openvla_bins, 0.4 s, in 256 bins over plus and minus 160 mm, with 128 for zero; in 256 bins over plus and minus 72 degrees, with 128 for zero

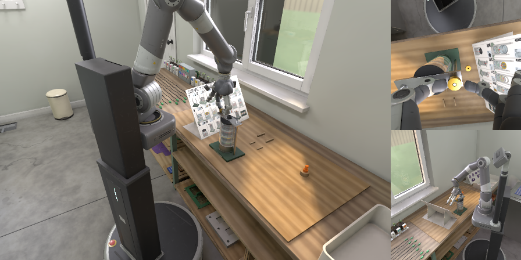R 138 -102 1198, 0 85 53, -31 -50 81, 34, tips 0 -30 158, 30 124 158, 0 27 160, -30 124 158. Base. Camera 780, 0 -85 -53

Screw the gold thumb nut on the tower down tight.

127 128 127 128 60 85 56 128 129 128 128 128 128 128 127 128 128 128 128 128 128 128
